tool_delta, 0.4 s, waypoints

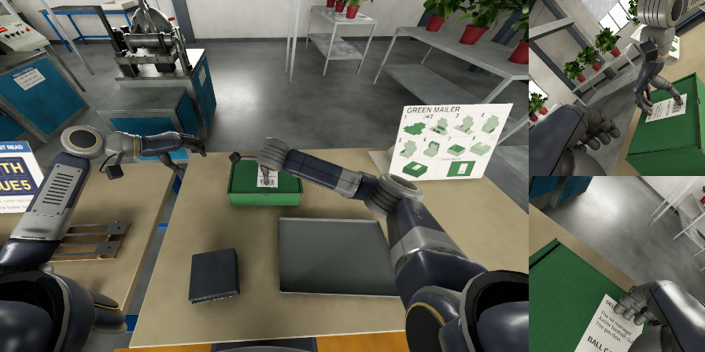R 7 500 437, 1 100 3, 0 -3 100, 74, tips 15 2 124, 21 91 125, 5 92 125, -13 92 122, -27 90 109. L -230 396 392, 37 91 21, -78 42 -45, 73, tips 15 -3 125, 21 -90 125, 4 -91 125, -13 -91 122, -27 -89 109. Base. Head 0 50. Camera 1379, 0 77 64, 100 0 0

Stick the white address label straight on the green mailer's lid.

R520498501502500499498t500501500i500500500m501497501r500500500l499502499 L500500500500500500499t500500500i500500500m500501500r500501500l499497499 B500500500
